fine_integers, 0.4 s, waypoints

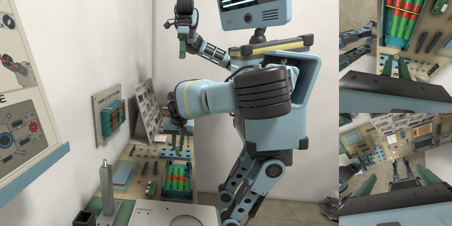R 365 21 446, 0 0 -100, 0 -100 0, 110. L 348 268 101, 1 -22 -98, 100 4 0, 17. Base. Camera 299 942 458, 12 -94 -31, -99 -14 3
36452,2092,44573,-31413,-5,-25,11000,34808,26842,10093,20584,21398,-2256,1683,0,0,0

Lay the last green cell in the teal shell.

36447,2071,44574,-31421,-3,-20,11000,30800,34043,8927,18177,18842,-6059,0,24,12,2
